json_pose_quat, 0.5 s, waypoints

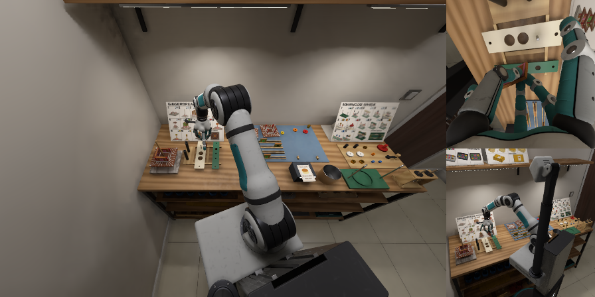R 670 52 1043, -8 8 -99, 12 -99 -9, 4, tips 0 -9 146, 89 -29 145, 6 8 146, -6 8 146, -90 -29 145. Base. Camera 14 161 1761, 58 -22 -79, -35 -94 0
{"arm": {"position": [0.670, 0.052, 1.043], "rotation": [0.041, -0.997, -0.060, 0.039], "gripper": 0.004, "thumb": [0.000, -0.009, 0.146], "index": [0.089, -0.029, 0.145], "middle": [0.006, 0.008, 0.146], "ring": [-0.006, 0.008, 0.146], "little": [-0.090, -0.029, 0.145]}, "base": [0.000, 0.000, 0.000]}

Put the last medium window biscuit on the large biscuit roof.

{"arm": {"position": [0.697, 0.247, 1.032], "rotation": [0.057, -0.986, 0.135, 0.080], "gripper": 0.000, "thumb": [0.000, 0.009, 0.134], "middle": [-0.004, -0.005, 0.136], "ring": [0.004, -0.005, 0.136]}}
